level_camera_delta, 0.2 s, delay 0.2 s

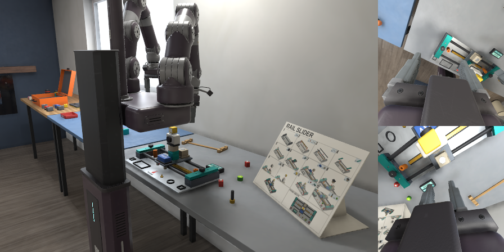R 2 324 1412, -7 100 -1, -32 -1 95, 34. L -189 216 1631, 0 100 0, 85 0 -53, 85. Base. Camera 567, 0 24 97, 100 1 0

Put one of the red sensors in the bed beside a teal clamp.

R603544526499566496500 L500500501500500500500 B500500500
